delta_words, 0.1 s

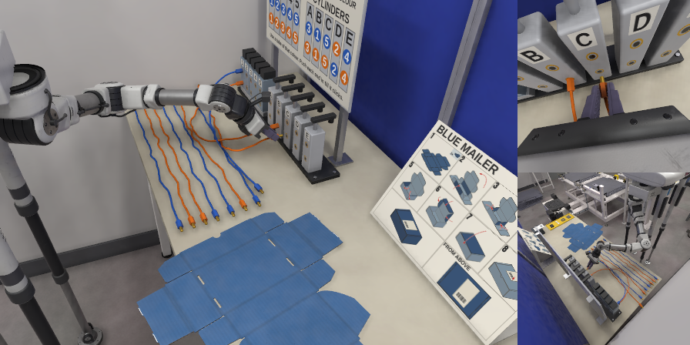R 45 774 1134, 65 72 25, 35 1 -94, 14. Base. Camera 847, 0 63 78, 100 0 0

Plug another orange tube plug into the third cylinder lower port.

R right 2 down 10 away 2 ccw 2 close 14 B500500500
